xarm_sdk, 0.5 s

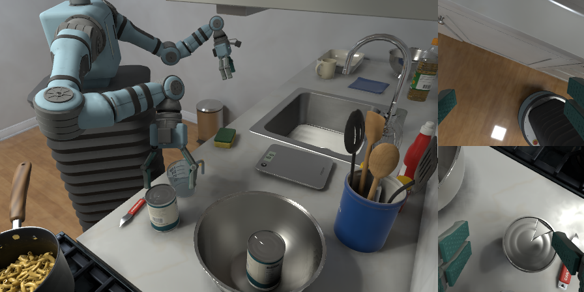R 238 -500 131, -10 -53 -84, -98 20 -1, 97. L 542 222 127, 23 -22 -95, -40 -91 11, 120. Camera 273 -1053 596, 13 82 -55, 98 -17 -2
right.set_servo_cartesian([238.3, -500.0, 131.1, -179.2, -32.5, -102.2])
right.set_gripper_position(687)
left.set_servo_cartesian([541.9, 222.3, 126.8, 173.4, -17.2, -21.8])
left.set_gripper_position(850)

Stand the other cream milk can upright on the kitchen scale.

right.set_servo_cartesian([219.6, -483.2, 126.1, -180.0, -32.1, -103.1])
left.set_servo_cartesian([542.1, 222.2, 126.8, 173.4, -17.2, -21.8])
